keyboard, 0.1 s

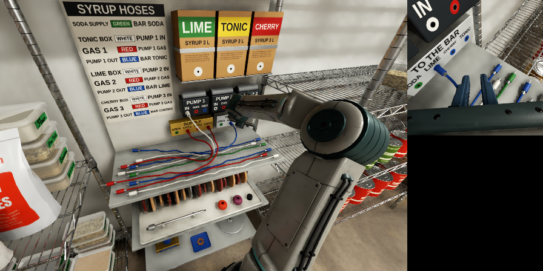R 197 408 704, 34 69 63, 88 1 -48, 18. Base. Head -23 34. Camera 531, 0 56 83, 100 0 0

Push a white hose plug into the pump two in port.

> d3 f1 s2 e4
